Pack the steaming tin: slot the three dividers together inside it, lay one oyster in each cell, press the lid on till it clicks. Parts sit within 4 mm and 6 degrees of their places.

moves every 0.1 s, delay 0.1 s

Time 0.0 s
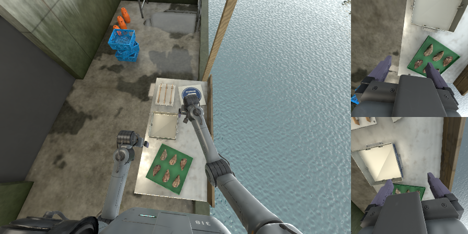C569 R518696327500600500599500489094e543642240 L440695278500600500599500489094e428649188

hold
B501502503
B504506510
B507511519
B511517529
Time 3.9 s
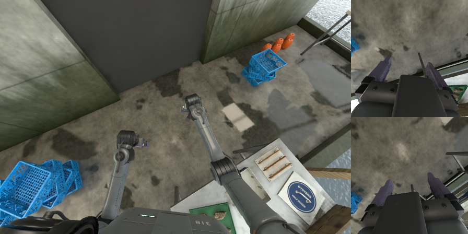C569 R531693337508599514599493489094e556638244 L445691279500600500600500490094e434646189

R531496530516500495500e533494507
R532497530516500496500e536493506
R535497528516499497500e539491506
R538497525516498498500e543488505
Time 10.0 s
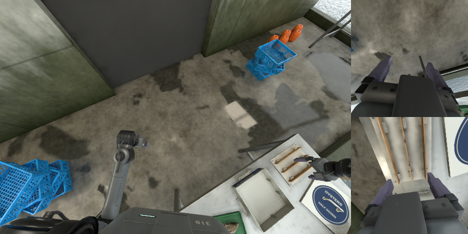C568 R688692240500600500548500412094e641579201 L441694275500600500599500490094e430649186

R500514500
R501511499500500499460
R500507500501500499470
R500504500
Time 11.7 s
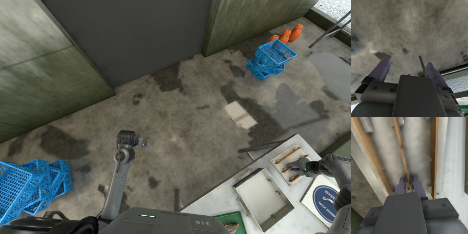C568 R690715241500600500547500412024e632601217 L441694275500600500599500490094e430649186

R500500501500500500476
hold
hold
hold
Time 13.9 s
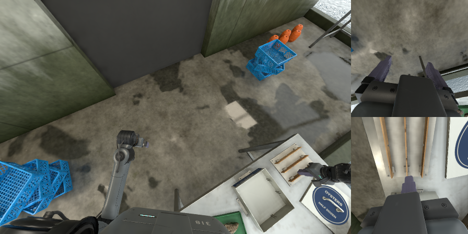C568 R683694235500600499561500421000e641575196 L441694275500600500599500490094e430649186

R508509509500507500500
R509512511501509500500
R509511511501509500500
R507508507500507499500
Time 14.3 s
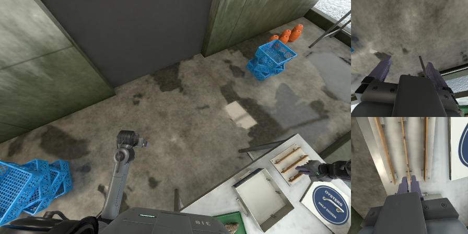C568 R687698238499600500552500415019e641580201 L441694275500600500599500490094e430649186

R504505505500504499500
R502502502500502500500
hold
hold
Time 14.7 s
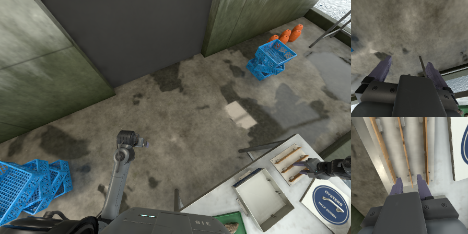C568 R688699240500600500547500412040e640584204 L441694275500600500599500490094e430649186

hold
hold
R503510500500500500484
R505520501
R503526502
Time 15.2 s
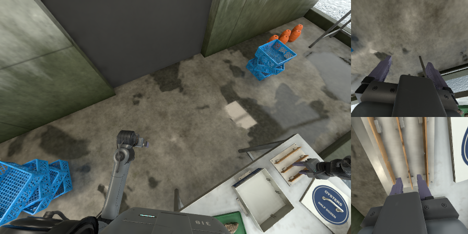C568 R689702240500600500547500412040e639586206 L441695275500600500599500490094e430649186

R503527502
R502524501500501499500
R501518500
R501510500
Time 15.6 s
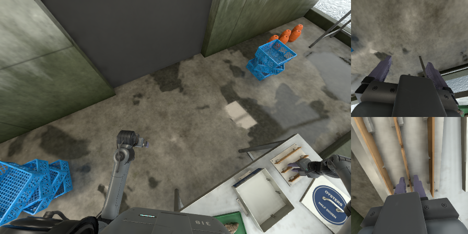C568 R690713241500600500546500411024e635598214 L441694275500600500599500490094e430649186

hold
hold
R500499500500500500476
R500500500
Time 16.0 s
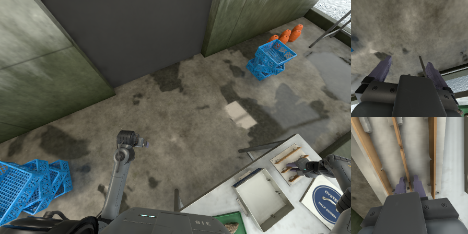C568 R690715241500600500546500411024e633600216 L441694275500600500599500490094e430649186

R500500500
hold
hold
hold
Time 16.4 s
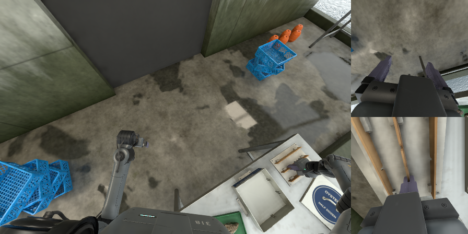C568 R690715241500600500546500411004e633600216 L441694275500600500599500490094e430649186

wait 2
R501488499
R500474499
R500461498500499500500
R495456496500496500500
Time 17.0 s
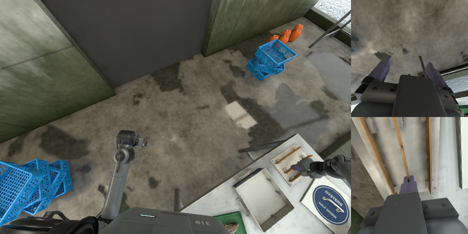C568 R690707240501600500546500411004e636594211 L441694275500600500599500490094e430649186

R486465489500491501500
R477478480500486501500
R472490476500483501500
R471497475500482501500
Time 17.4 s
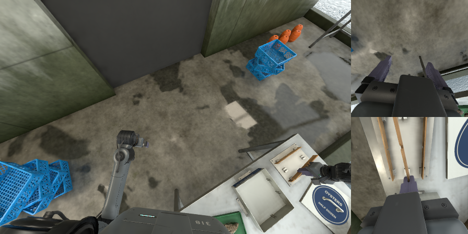C568 R683693234501600500560499420004e641576197 L441694275500600500599500490094e430649186

R471500476500482501500
R472501476500482500500
R473501476500482500500e498483483
R473500476500482501500
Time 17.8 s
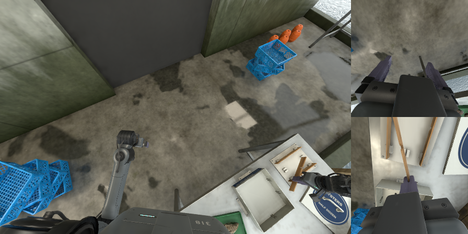C568 R670693223501600500580499440004e641565188 L441694275500600500599500490094e430649186

R473500476500483501500
R473500475500483500500
R473500476500482500500
R473500475500482500500
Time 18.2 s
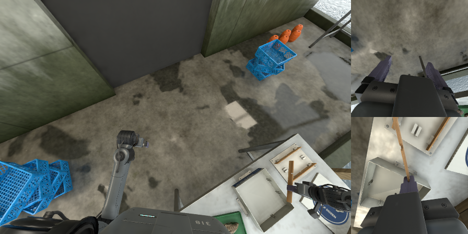C568 R658693213500600500593500464004e640558182 L441695275500600500599500490094e430649186

R473500476500483500500
R473500476500483501500
R473500476500482501500
R473500476500482500500
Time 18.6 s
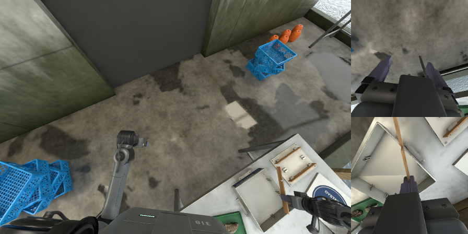C568 R646694202500600500600500490004e638553179 L441695275500600500599500490094e430649186

R473500476500483500500
R475500477500484500500
R479503481500486500500
R484506486500489500500
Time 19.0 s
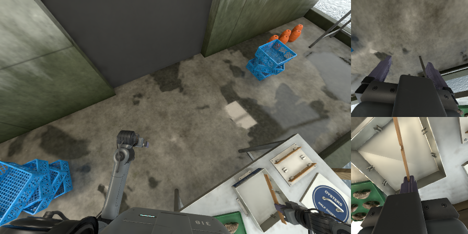C568 R635694192500600500599500516004e637549178 L441695275500600500599500490094e430649186

R491508492500494500500
R497508497
R500505500
hold
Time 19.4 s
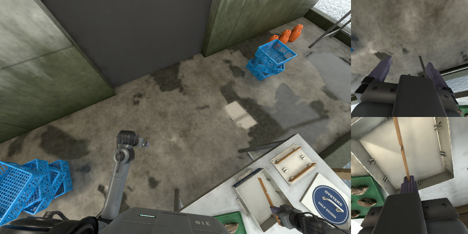C568 R631697189500600500597500524004e638552179 L441695275500600500599500490094e430649186

R500500500500500500500
R500500500
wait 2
R500506501
R499511502
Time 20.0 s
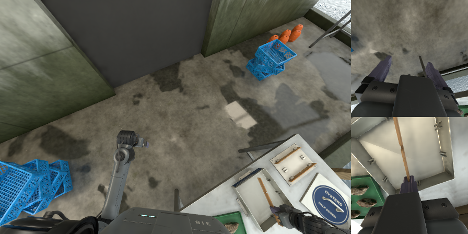C568 R631697189500600500597500524004e638552179 L441695275500600500599500490094e430649186

R499514501
R500515500500498500500
R502512501500493500500
R505509502500487500500
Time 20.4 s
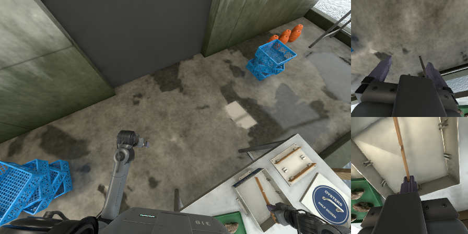C568 R631704189500600500596500527004e640558182 L441695275500600500599500490094e430649186

R506508503500485500500
R505508502500486500500
R502510501500491500500
R501513500
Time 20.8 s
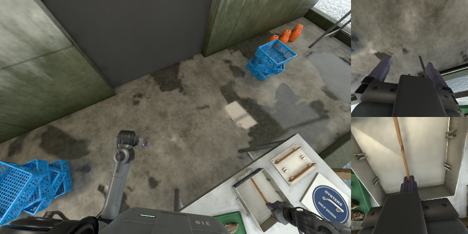C568 R634707190500600500589500546004e640562184 L441695275500600500599500490094e430649186

R500514500
R500514500
R500514500
R500513500
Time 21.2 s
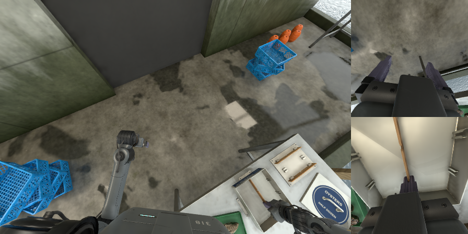C568 R634714190500600500588500547004e641568186 L441695275500600500599500490094e430649186

R500508500
hold
hold
R500502500500500500519
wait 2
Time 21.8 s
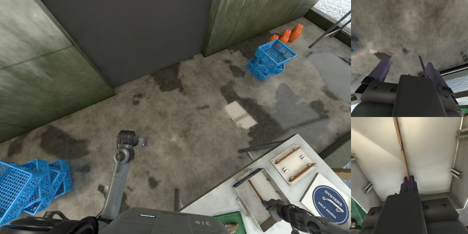C568 R634716190500600500588500547004e641571187 L441695275500600500599500490094e430649186

hold
hold
hold
hold
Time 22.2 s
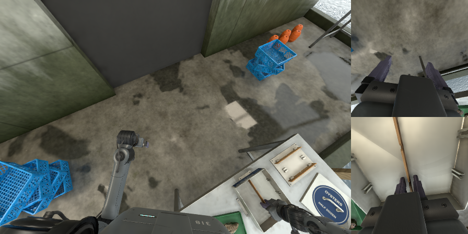C568 R634717190500600500588500547023e641571187 L441695275500600500599500490094e430649186

hold
hold
hold
R500487500
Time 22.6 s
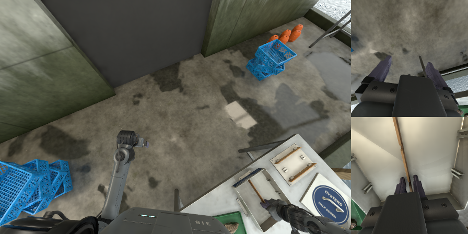C568 R634716190500600500588500547023e641571187 L441695275500600500599500490094e430649186

R500472501
R503460502500501500500
R506456507500505500518e493457481
R516467521500515500500e493472483
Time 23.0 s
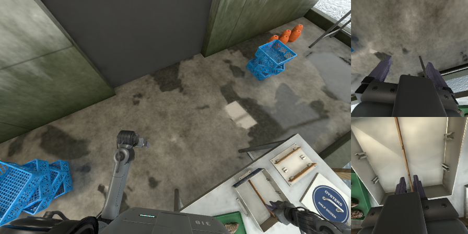C568 R634703191500600500589500545023e640561183 L441695275500600500599500490094e430649186

R525483534500524500500e497492492
R531494542500529500500e502507503
R533499543500531500500e504514508
R532501544500531500500
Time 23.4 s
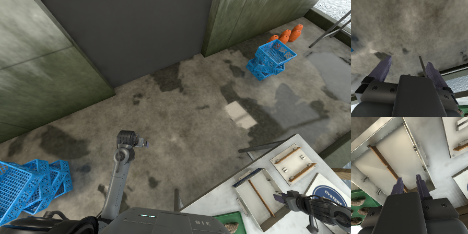C568 R646696206500600500600500510041e639555180 L441695275500600500599500490094e430649186

R532500543500531500500
R533499544500531500500
R533500543500530500500
R532501543500530500500
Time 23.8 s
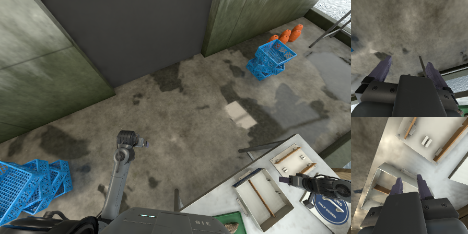C568 R660696225500600500593500463041e641563185 L441695275500600500599500490094e430649186

R532501543500531500500
R532500543500531499500
R531500542500529499500
R526502534500524500500
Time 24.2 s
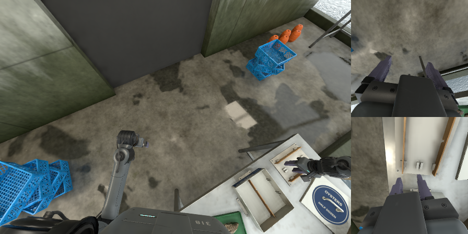C568 R675696244500600500566500425041e641576197 L441695275500600500599500490094e430649186

R520505525500518500500
R511508513500510499500
R504509505
R502506500
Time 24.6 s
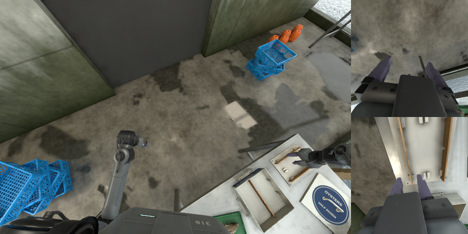C568 R681699254500600500547500412041e639586209 L441695275500600500599500490094e430649186

R501502499500500500500
hold
hold
hold
R502509501500500500483
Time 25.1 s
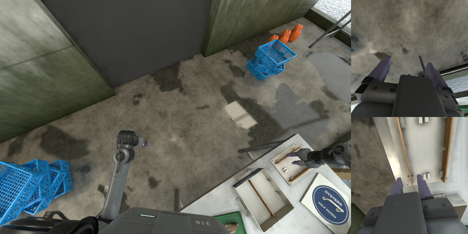C568 R682700254500600500547500412041e638587210 L441695275500600500599500490094e430649186

R505520502
R503526503
R502527502
R502524500499500499500
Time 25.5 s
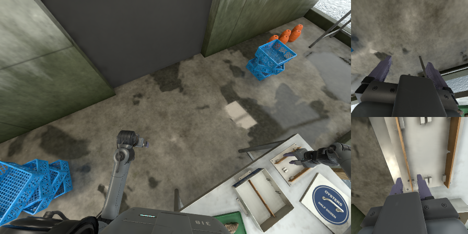C568 R683707254499600500547501411041e635594216 L441695275500600500599500490094e430649186

R501519500
R501510500
hold
hold
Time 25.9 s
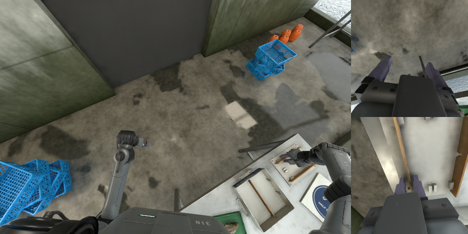C568 R683715255500600500547500412024e630602223 L441695275500600500599500490094e430649186

R500500500500500500477
hold
hold
hold
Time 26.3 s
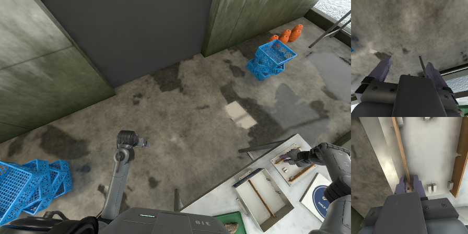C568 R683715254500600500547500412020e630602223 L441695275500600500599500490094e430649186

hold
hold
R500500500
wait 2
R500488500
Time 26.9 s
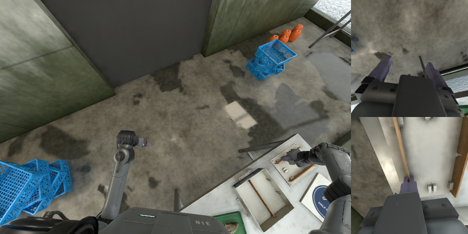C568 R683715254500600499547500412003e630602223 L441695275500600500599500490094e430649186

R500474500
R500461498e521462470
R495456495
R483464486500498501500
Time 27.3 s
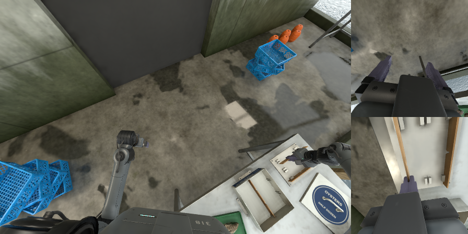C568 R683702254501600499547499411003e636592215 L441695275500600500599500490094e430649186

R469477476500496501500
R461490470500496501500
R458497469500496501500
R457501468500495501500
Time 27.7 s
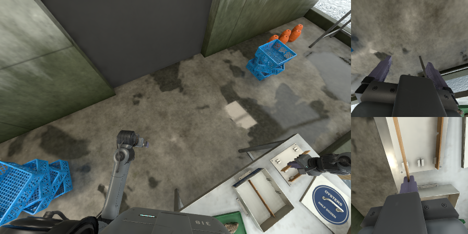C568 R670693243501600499551499414003e641575197 L441695275500600500599500490094e430649186

R458501468500495501500
R458500468500496501500
R459500468500496500500
R459501467500496500500
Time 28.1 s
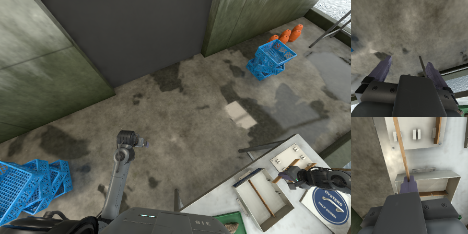C568 R651693229500600499557499418003e641564187 L441695275500600500599500490094e430649186

R459501467500496501500e496486484
R459500468500495501500e496489486
R460500469500495500500e497489490
R460500468500496500500e498489495
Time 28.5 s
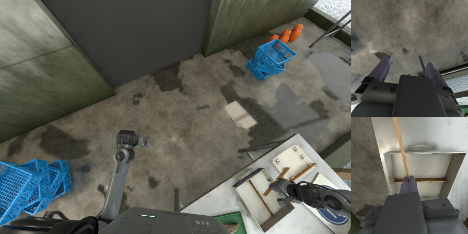C568 R633692214500600499562499422003e639557181 L441694275500600500599500490094e430649186

R462500470500496500500
R469502475500497501500
R478505482500498501500
R488508490
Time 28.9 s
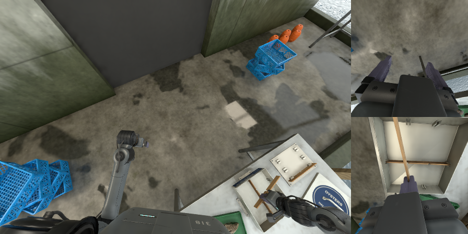C568 R618694202500600499566500425003e639554179 L441694275500600500599500490094e430649186

R495509497500499500500
R500506500
hold
hold
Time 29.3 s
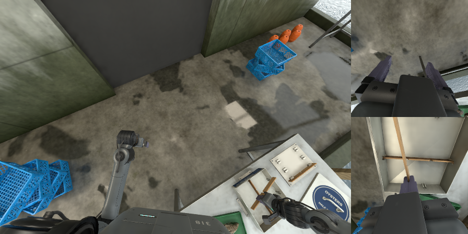C568 R616697201500600500567500426003e639557181 L441694275500600500599500490094e430649186

hold
hold
R500505500
R500511501
R500515501
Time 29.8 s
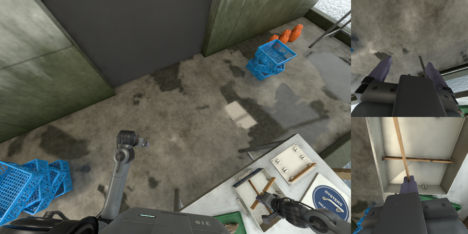C568 R616698201500600500567500426003e640558181 L441694275500600500599500490094e430649186

R500515500501501500500
R498512502501507499500
R497509504500513499500
R496508505500515500500
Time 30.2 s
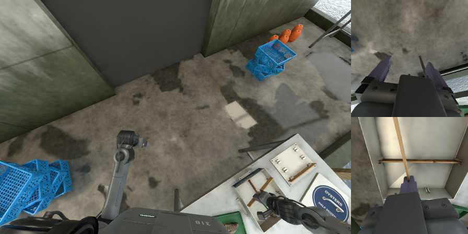C568 R615704202501600500561500421003e641564184 L441694275500600500599500490094e430649186

R498508505500514500500
R499510503500509500500
R499513501
R499514500
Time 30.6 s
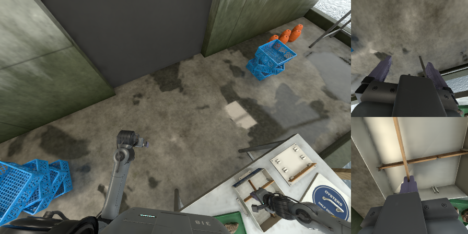C568 R614709203501600500547500412003e641568186 L441694275500600500599500490094e430649186

R500514500
R500514499
R500513499
R500508500
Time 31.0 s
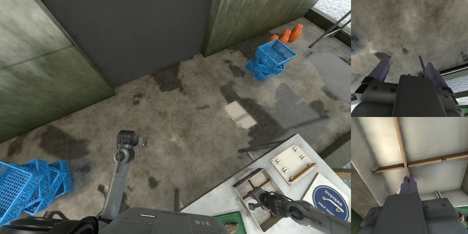C568 R614715203500600500547500412003e641574189 L441694275500600500599500490094e430649186

hold
hold
R500501500500500500519
hold
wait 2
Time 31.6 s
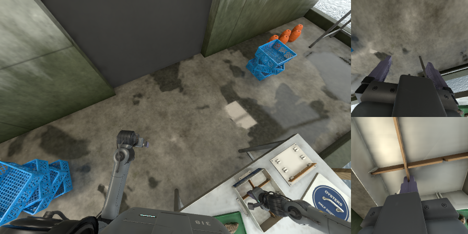C568 R614716203500600500547500412004e641576190 L441695275500600500599500490094e430649186

hold
hold
hold
hold
R500488501
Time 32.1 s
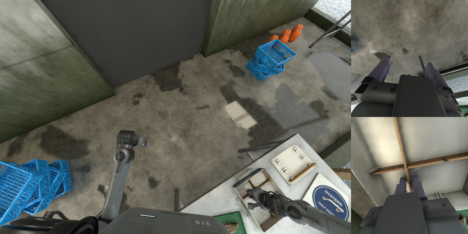C568 R614716203500600500547500412023e641576190 L441694275500600500599500490094e430649186

R500474501
R502462500
R506458501500500500518
R521467506
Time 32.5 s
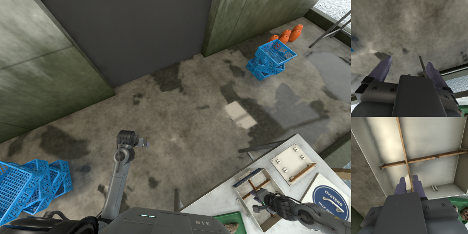C568 R615703203501600500547500412023e641566186 L441694275500600500599500490094e430649186

R537480511e495480485
R546491514
R549498514
R549500514
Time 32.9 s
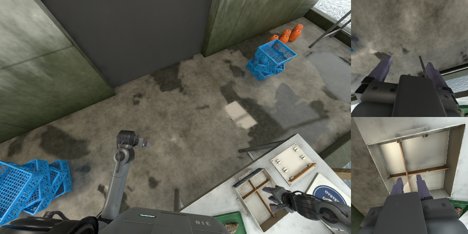C568 R631696208500600500547500412041e639556179 L441694275500600500599500490094e430649186

R549500515
R549500515
R549500515
R549500515
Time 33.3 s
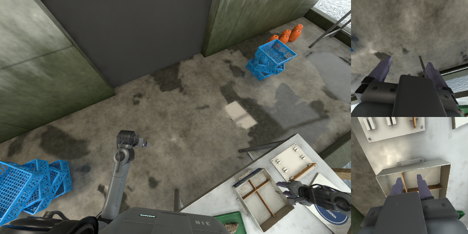C568 R653696215500600500547500412041e640559181 L441694275500600500599500490094e430649186

R549500515
R549500514
R549500514
R548500514
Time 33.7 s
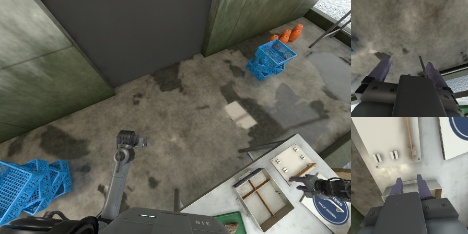C568 R675696221500600500547500412041e641566187 L441694275500600500599500490094e430649186

R547501514
R538503511
R527505508
R515508503
